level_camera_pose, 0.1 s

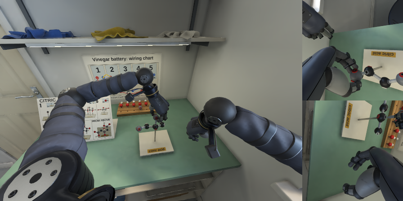R 225 381 273, 63 77 11, -70 49 51, 40, tips 15 19 124, 24 74 126, 7 74 125, -10 40 66, -21 39 60. L 27 360 386, -8 93 36, -75 -29 59, 24, tips 16 -25 124, 24 -65 125, 5 -64 125, -10 -43 56, -22 -42 51. Base. Head 36 34. Camera 591, 0 56 83, 100 0 0
R556595318563577511430549551040t500500500i500500500m500500500r500500500l500500500 L507590347492593536425471559024t500500500i500500500m500500500r500500500l500500500 B500500500 E500500

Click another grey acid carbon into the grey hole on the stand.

R556595318563577511430549551041i500501500r500500499 L507590347492593535425471559010t501492498i500503499m500505498
